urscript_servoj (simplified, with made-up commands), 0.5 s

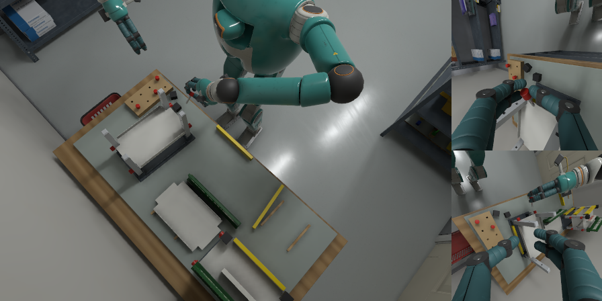R joints 143 69 -119 95 -21 59 138, 469 -90 316, 4 60 -80, 28 76 59, 23, tips 0 -21 145, 12 20 147, -12 20 147. L joints 121 76 -109 119 -43 36 129, 413 79 169, 5 -64 -76, 4 77 -64, 6, tips 0 12 145, 12 -8 145, -12 -14 147. Torso joints 473. Base. Camera 736 526 1092, -25 -23 -94, -70 72 1
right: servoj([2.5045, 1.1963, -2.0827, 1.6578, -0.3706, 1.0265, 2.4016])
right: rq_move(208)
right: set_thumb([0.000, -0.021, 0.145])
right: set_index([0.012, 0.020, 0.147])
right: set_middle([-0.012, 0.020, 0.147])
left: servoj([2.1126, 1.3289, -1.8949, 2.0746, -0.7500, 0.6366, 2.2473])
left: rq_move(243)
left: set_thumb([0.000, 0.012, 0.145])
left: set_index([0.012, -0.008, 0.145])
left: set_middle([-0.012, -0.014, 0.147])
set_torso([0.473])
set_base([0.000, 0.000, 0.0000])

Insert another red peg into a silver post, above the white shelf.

left: servoj([2.1964, 1.4290, -1.9337, 2.1142, -1.0614, 0.6977, 2.0587])
left: rq_move(255)
left: set_thumb([0.000, 0.009, 0.144])
left: set_index([0.012, -0.010, 0.145])
left: set_middle([-0.012, -0.008, 0.145])
